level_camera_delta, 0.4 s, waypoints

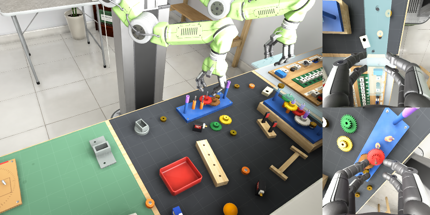R 233 603 760, 0 100 0, -90 0 43, 31, tips 19 -23 146, 18 24 146, -18 23 147, -18 -23 146. L 539 539 914, 0 100 0, -49 0 87, 38, tips 19 27 146, 18 -27 146, -18 -27 145, -18 27 145. Base. Camera 688, 4 69 73, 100 -6 0

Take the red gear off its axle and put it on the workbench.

R500527501500500500483t500509500i500491500m500495500r500505500 L500500500500500500485t500479493i500534485m500535484r500466486 B500500500
